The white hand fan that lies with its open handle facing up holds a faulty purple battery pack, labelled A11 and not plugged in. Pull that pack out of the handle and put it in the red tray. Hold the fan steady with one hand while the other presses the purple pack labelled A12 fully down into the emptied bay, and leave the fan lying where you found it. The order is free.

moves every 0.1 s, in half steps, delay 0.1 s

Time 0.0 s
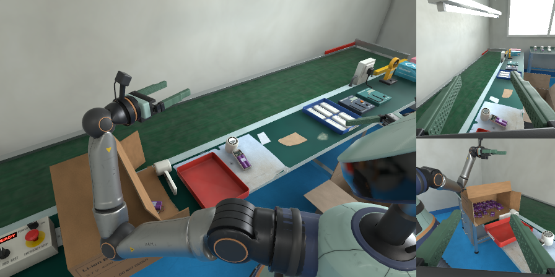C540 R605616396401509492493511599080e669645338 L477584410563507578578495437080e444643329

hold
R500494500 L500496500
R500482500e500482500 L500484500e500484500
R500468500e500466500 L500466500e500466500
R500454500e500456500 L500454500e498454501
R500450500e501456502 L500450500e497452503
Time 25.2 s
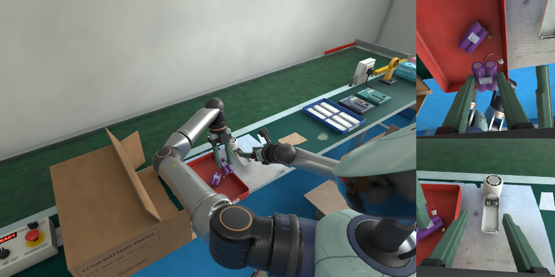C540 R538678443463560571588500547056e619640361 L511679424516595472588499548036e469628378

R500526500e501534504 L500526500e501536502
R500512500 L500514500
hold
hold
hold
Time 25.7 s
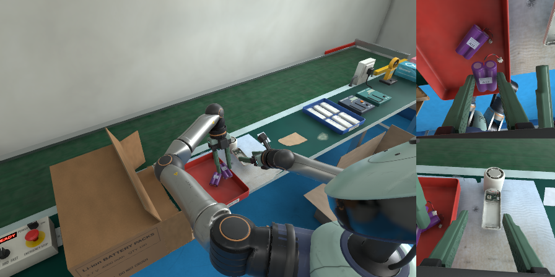C540 R538683443463560571588500547056e619647361 L511684424516595472588499548036e469634378

hold
hold
R507518506
R513534512
R513542516500502500500
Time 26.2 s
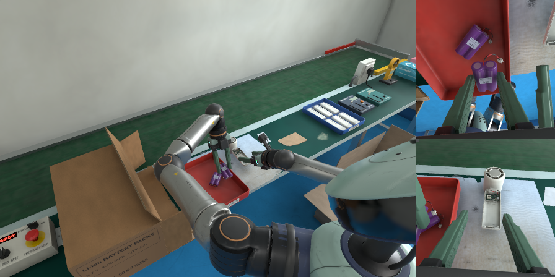C540 R538685443463560571588500547056e619647361 L511684424516595472588499548036e469634378

R508542516
R501538514
R499534513
R496528510
R495522509
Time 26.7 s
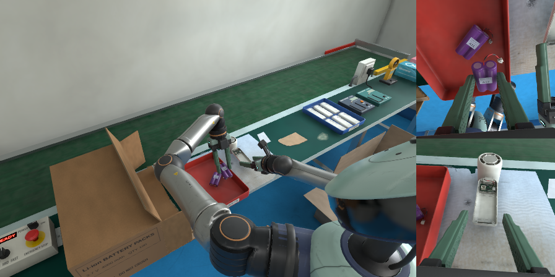C540 R540696448463560571589500546056e616651359 L511685424516595472588499548036e469634378

R498514505
hold
hold
hold
R498498501500500500460
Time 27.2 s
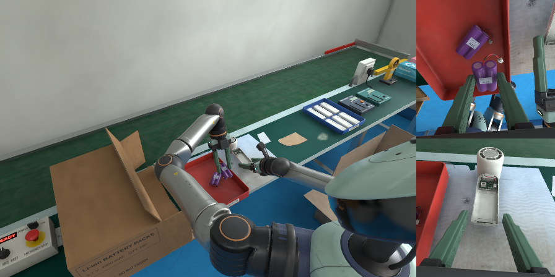C540 R540699449463560571589500546056e613652359 L511685424516595472588499548036e469634378

R498498501500500500460
R498500501500500500460
R500500500500500500460
R500500500500500500490
R500502500500500500490
R501506497500500500490
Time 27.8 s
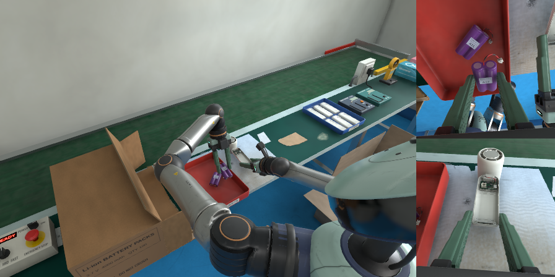C540 R539699449463560571589500546042e613652359 L511685424516595472588499548036e469634378

R501514497
R502522495500500500500
R505528491498500501500
R511526478
R519518462497500499500
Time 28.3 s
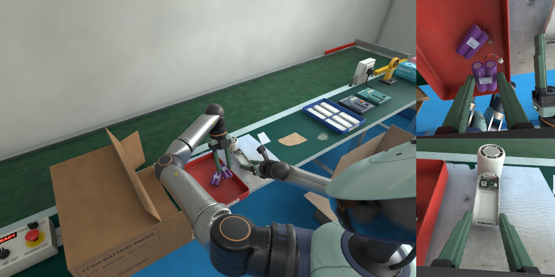C540 R540701448462558573589500546042e614655358 L511685424516595472588499548036e469634378

R526512451
R529508448
R524506456
R515506468 L500498500
R508504482
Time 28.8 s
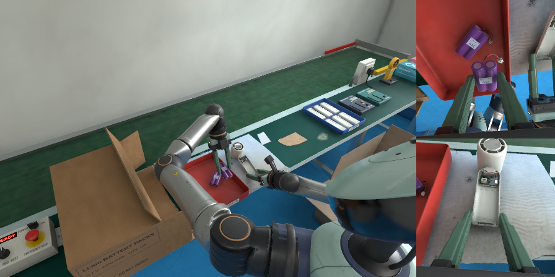C540 R546704437463558572589500546042e627661356 L511685424516595472588499548036e469634378

hold
hold
hold
L523502510
L547502522
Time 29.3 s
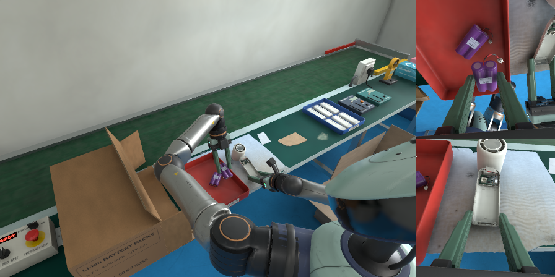C540 R547704435463558572589500546042e629662355 L511684424516595472588499548036e469634378

L569506533500502500500
L585508540500502500500
L590504542501502502500
L585500540
L568510531
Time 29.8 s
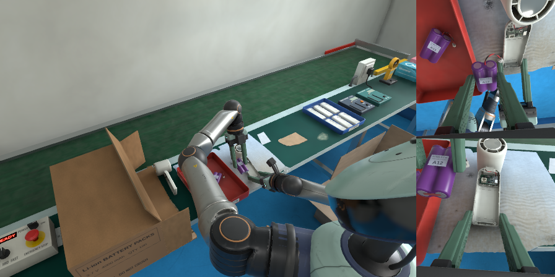C540 R546705435463558572589500546042e629662355 L530686433515594471588500547036e488634387

L545524521502500499500
L524530512
L510526504
L503514501
hold
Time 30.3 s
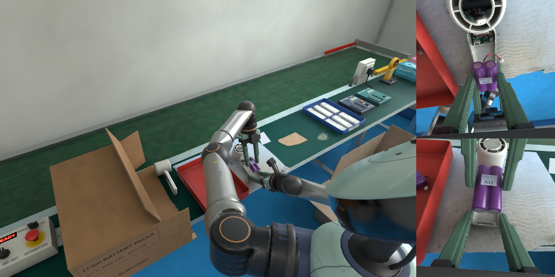C540 R547705435463558572589500546042e629662355 L541691438515595471589500546036e503635390

hold
hold
hold
hold
L499508503
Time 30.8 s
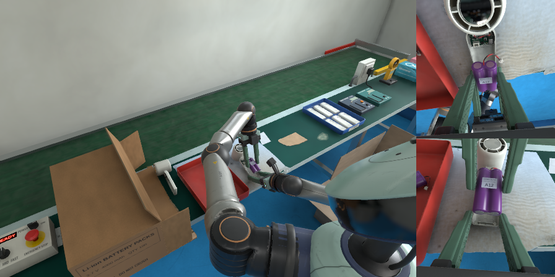C540 R547705435463558572589500546042e629662355 L541692438515595472589499546036e503635390

L498518505
L498522505
L497518503
L499510503
L501504502
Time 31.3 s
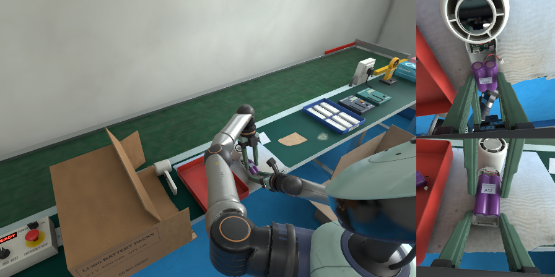C540 R547705435463558572589500546042e629662355 L540696439515595472589500546036e505637390

hold
hold
hold
hold
L500502500
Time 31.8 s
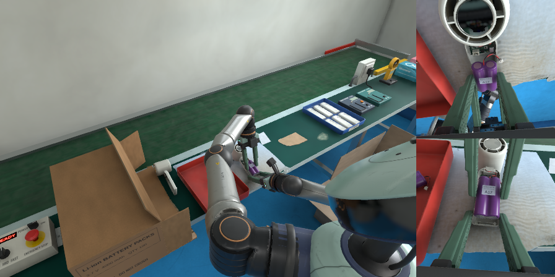C540 R547705435463558572589500546042e629662355 L541696439515595472589500546036e505637390

L500506500
L498510501
L498510501
L498510501
L499510503
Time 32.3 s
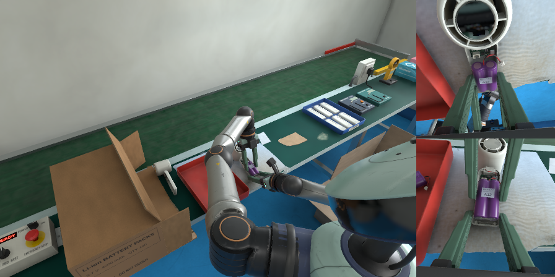C540 R547705435463558572589500546042e629662355 L540698439515595472589499546036e505638390

R500500500500500500500 L500500500
hold
hold
hold
hold
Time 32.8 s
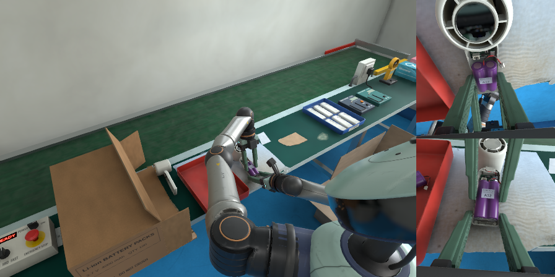C540 R547705435463558572589500546042e629662355 L540699440515595472589500546036e505638390

hold
L500500500500500500510
L500500500499500498507
hold
hold
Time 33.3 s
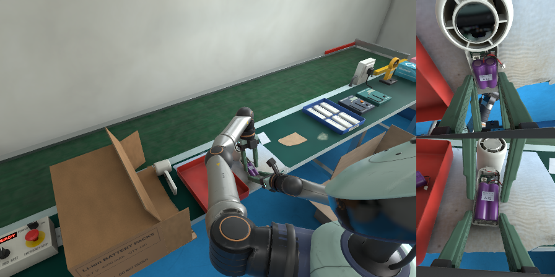C540 R547705435463558572589500546042e629662355 L540699440516595472589499546042e505638390

hold
L500496500
L501492497
L501488497
L501486497
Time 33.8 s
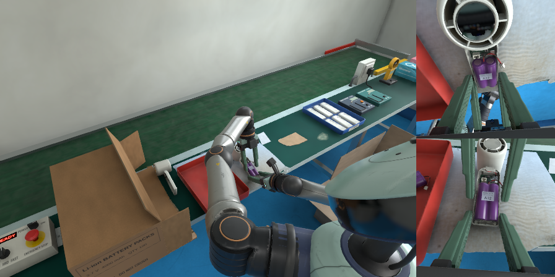C540 R547705435463558572589500546042e629662355 L540698439516594471589499546042e505638390

L502490499
hold
hold
L500500500500500500471
hold
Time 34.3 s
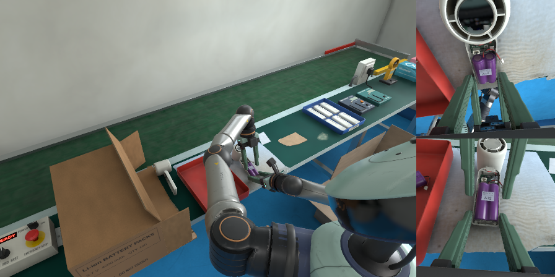C540 R547705435463558572589500546042e629662355 L541696439516594471589499546042e504637390

hold
hold
hold
L500502500
L498506501
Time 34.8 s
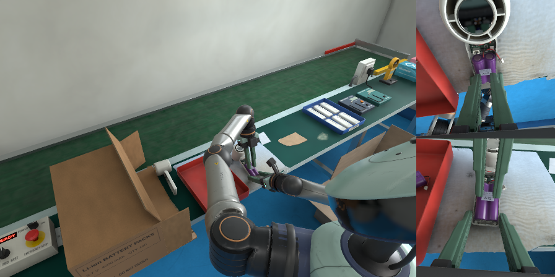C540 R547705435463558572589500546042e629662355 L541696439516594471589499546013e504637390

L499510503
L501510502
L501508502
L501510502
L499512503
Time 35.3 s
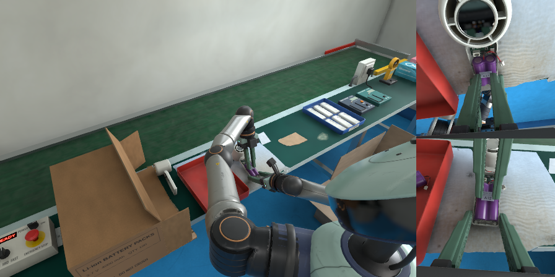C540 R547705435463558572589500546042e629662355 L540697439516594471589499546014e505637390

hold
hold
L499514503
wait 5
L499496498501498502531
L498478494
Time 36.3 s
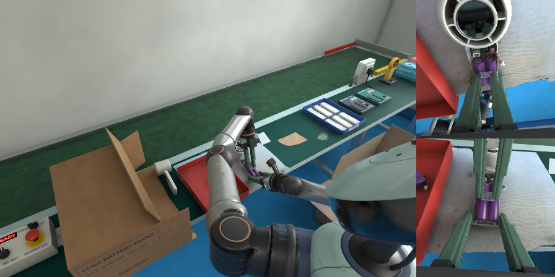C540 R547705435463558573589499546042e629662355 L540697439516594471589499546014e506637390

L480460488502500499500
R499500503 L460452481
R493498516 L441450476
R484496530 L431448473
R476496544 L427448473
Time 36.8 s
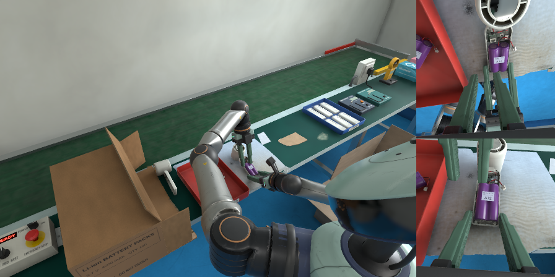C540 R546704436463559572589500546042e628661355 L533687435516595472588499547029e492634388

R473498552 L427446473
R476500544 L437454476e446474478
R484502530 L447460480e458472482
R493502516 L462470485e471478486
L475482491e481488490
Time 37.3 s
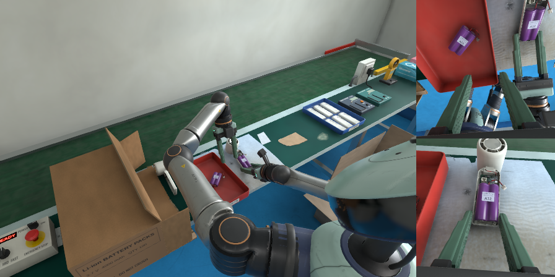C540 R540704447463558572589500546042e614656357 L515674428516595472588499547045e475628382

L489492494e490494496
R500500500 Le499498498
hold
hold
hold
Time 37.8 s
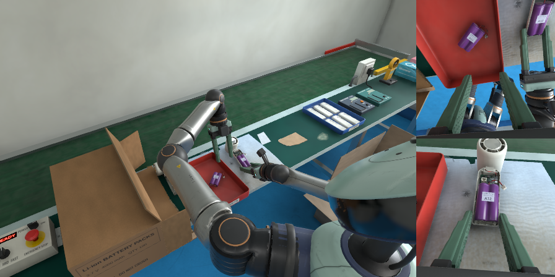C540 R540704448463558572589500546042e613656357 L512672427516595472588499547045e472627380

R500500500500500500514
hold
hold
hold
L498500501
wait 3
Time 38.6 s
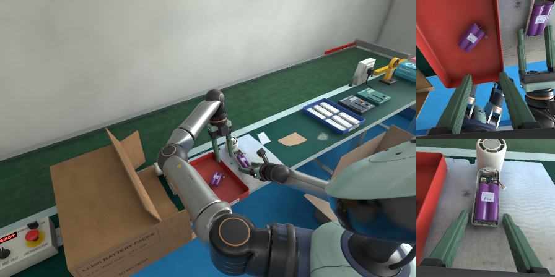C540 R540704448463558572589500546056e613656357 L511672427516595472588499547045e472627380

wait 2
R501498497
R504486490
R510470483
R515460477
R514456475
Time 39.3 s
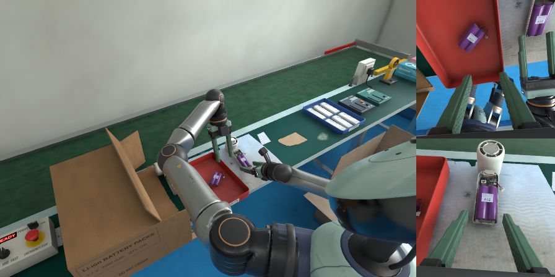C540 R541700445463558573589500546056e617656358 L511672427516595472588499547045e472626380

R516444470
R517436467
R513448473
R509464484
R505484491
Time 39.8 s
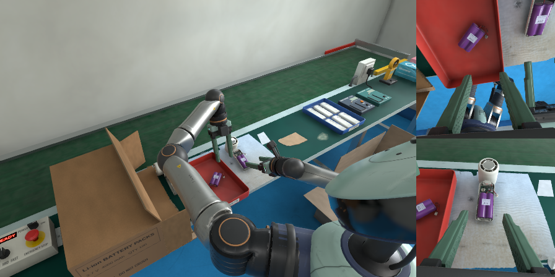C540 R545686438463558572589500546056e628653359 L511672427516595472588499547045e472626380

R501496497
hold
hold
R500500500
hold
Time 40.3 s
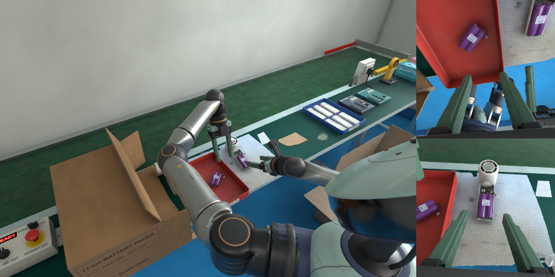C540 R545685437463558572589500546056e630652359 L511672427516595472588499547045e472626380

hold
hold
hold
hold
hold
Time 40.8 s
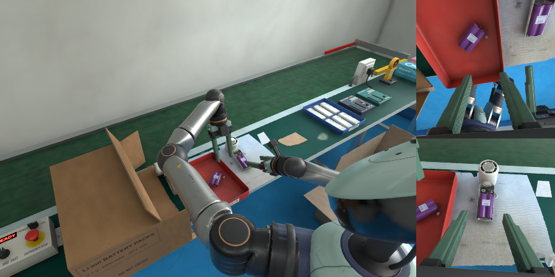C540 R545685437463558572589500546056e630652359 L511672427516595472588499547045e472626380

done
